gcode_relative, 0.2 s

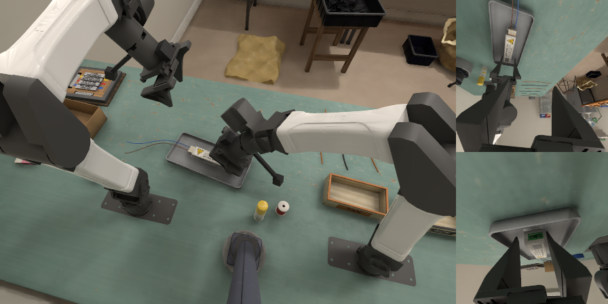R 228 79 838, 11 54 -84, -98 18 -1, 48. L 296 248 1025, 11 -55 -83, 99 -1 14, 75. Camera -94 16 1450, 50 12 -86, 23 -97 0

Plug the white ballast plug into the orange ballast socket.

G4 P0
